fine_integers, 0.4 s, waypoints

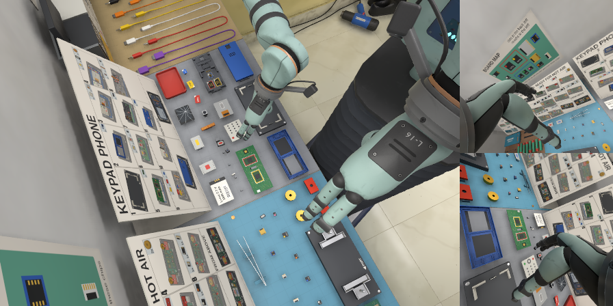R 333 -255 88, -19 -13 -97, 97 10 -21, 81, tips 13 -10 103, 18 89 104, 3 90 105. L 471 -29 463, 0 0 -100, -100 0 0, 81, tips 13 10 103, 18 -89 104, 3 -90 105. Base. Camera 614 -52 799, -23 -25 -94, -71 70 -1
33319,-25533,8790,-20397,-22914,3537,8060,1269,-1040,10329,1780,8902,10426,346,8965,10527,47088,-2856,46284,22204,-22183,-34,8060,1269,1030,10332,1784,-8902,10426,340,-8952,10525,0,0,0

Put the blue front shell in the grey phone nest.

32459,-18457,7821,-23249,-20981,1381,8060,1258,-1031,10331,1784,8895,10429,337,8960,10529,47077,-2856,46314,22206,-22187,-38,8060,1269,1030,10332,1784,-8902,10426,340,-8952,10525,0,4,0
